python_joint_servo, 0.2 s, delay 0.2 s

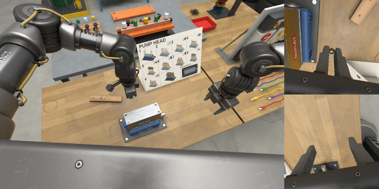R joints 95 47 -119 126 -66 -12 52, 398 -310 184, 0 1 -100, -92 -39 -1, 68. L joints 86 11 -109 102 -71 -9 109, 451 80 154, 1 0 -100, 95 30 1, 12. Torso joints 872. Base. Head 3 60. Camera 117 3 751, 50 2 -87, 5 -100 0
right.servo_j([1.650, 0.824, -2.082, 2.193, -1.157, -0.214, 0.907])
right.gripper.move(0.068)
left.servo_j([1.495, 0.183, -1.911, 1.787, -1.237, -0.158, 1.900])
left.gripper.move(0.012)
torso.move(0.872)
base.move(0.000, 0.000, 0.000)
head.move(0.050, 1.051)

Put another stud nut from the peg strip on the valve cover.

right.servo_j([1.644, 0.822, -2.083, 2.189, -1.153, -0.219, 0.905])
left.servo_j([1.606, -0.039, -1.901, 1.799, -1.237, -0.045, 2.383])
left.gripper.move(0.000)
torso.move(0.875)
